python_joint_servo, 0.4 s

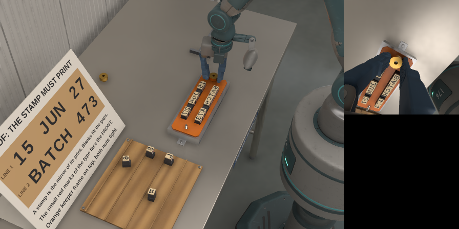R joints 28 24 127 0 29 -111, 401 -195 52, 0 0 -100, -99 11 0, 27. Torso joints 180. Base. Camera 446 913 1129, 6 -65 -76, -100 -10 0
arm.servo_j([0.482, 0.420, 2.219, -0.008, 0.501, -1.939])
arm.gripper.move(0.027)
torso.move(0.180)
base.move(0.000, 0.000, 0.000)

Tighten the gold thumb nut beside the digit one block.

arm.servo_j([0.456, 0.420, 2.219, -0.004, 0.497, -1.034])
arm.gripper.move(0.015)
